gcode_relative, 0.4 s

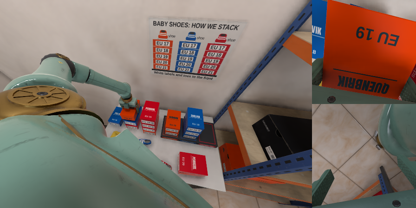R 26 -310 561, 0 0 -100, 1 100 0, 110. L 310 489 882, 1 0 -100, 52 -86 1, 98. Base. Head 41 50. Camera 86 50 1506, 48 42 -77, 65 -76 0

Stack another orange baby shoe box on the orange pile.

T2 G91 G1 X0.1 Y-0.5 Z10.4 A0.0 B0.0 C0.0 S93.8
